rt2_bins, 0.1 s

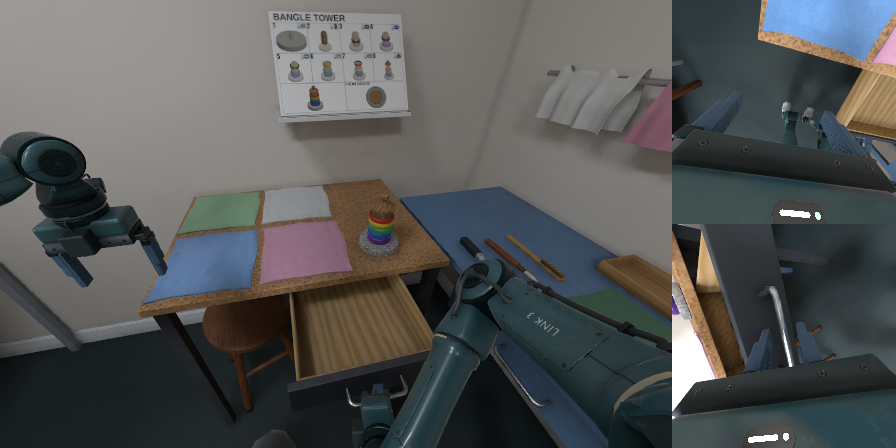R 302 -148 731, 68 -31 -67, -71 0 -71, 34. L 502 284 980, 0 0 -100, 2 -100 0, 110. Base. Head -12 35. Camera 116 -19 1306, 80 -17 -57, -21 -98 0

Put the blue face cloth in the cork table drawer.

0 126 129 137 130 135 130 177 130 127 125 128 128 138 14 128 128 128 128 128
